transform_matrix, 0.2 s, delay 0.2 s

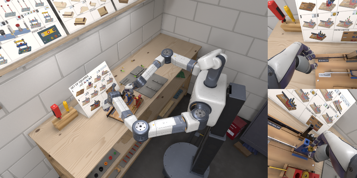R 623 -55 92, -1 1 -100, 97 -23 -1, 5, tips 14 33 124, 15 62 125, 7 43 69, -10 41 61, -21 39 55. L 690 152 147, -13 -40 -91, -94 -25 24, 18, tips 15 -31 124, 21 -64 125, 4 -63 125, -12 -64 122, -27 -66 110. Base. Camera 172 970 1253, 26 -67 -70, -93 -36 -1
right matrix: 0.229 0.973 -0.005 0.623 0.973 -0.229 0.006 -0.055 0.005 -0.006 -1.000 0.092; gripper: 0.005; thumb: 0.014 0.033 0.124; index: 0.015 0.062 0.125; middle: 0.007 0.043 0.069; ring: -0.010 0.041 0.061; little: -0.021 0.039 0.055
left matrix: 0.324 -0.937 -0.130 0.690 -0.883 -0.250 -0.398 0.152 0.340 0.243 -0.908 0.147; gripper: 0.018; thumb: 0.015 -0.031 0.124; index: 0.021 -0.064 0.125; middle: 0.004 -0.063 0.125; ring: -0.012 -0.064 0.122; little: -0.027 -0.066 0.110
base: 0.000 0.000 0.000

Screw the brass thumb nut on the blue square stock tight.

right matrix: 0.823 0.568 0.001 0.623 0.568 -0.823 -0.003 -0.054 -0.001 0.003 -1.000 0.092; gripper: 0.003; thumb: 0.015 0.033 0.124; index: 0.016 0.062 0.124; middle: 0.007 0.043 0.068; ring: -0.010 0.040 0.061
left matrix: 0.324 -0.937 -0.130 0.690 -0.882 -0.250 -0.399 0.153 0.341 0.244 -0.908 0.148
